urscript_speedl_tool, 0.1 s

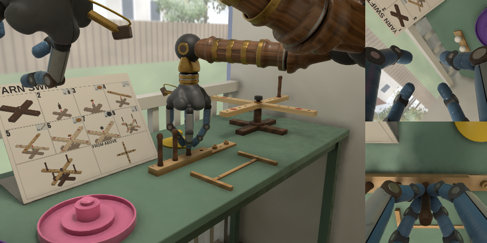R 18 315 966, 0 100 0, 100 0 3, 12, tips 0 -16 179, 15 0 180, 0 15 180, -16 0 179. L -261 25 516, -64 58 50, 54 81 -24, 70, tips 0 45 179, 45 0 179, 0 -45 179, -45 0 179. Base. Camera 382, 0 25 97, 100 0 0

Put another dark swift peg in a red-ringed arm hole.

speedl(in_tool([0.001, 0.000, -0.041, 0.00, 0.00, 0.00]), a=5) # right
rq_move(255) # right
set_thumb([0.000, 0.000, 0.000]) # right
set_index([0.000, 0.000, 0.000]) # right
set_middle([0.000, 0.000, 0.000]) # right
set_ring([0.000, 0.000, 0.000]) # right
speedl(in_tool([0.000, 0.000, 0.000, 0.00, 0.00, 0.00]), a=5) # left
rq_move(164) # left
set_thumb([0.000, 0.000, 0.000]) # left
set_index([0.000, 0.000, 0.000]) # left
set_middle([0.000, 0.000, 0.000]) # left
set_ring([0.000, 0.000, 0.000]) # left
set_base([0.000, 0.000, 0.00])
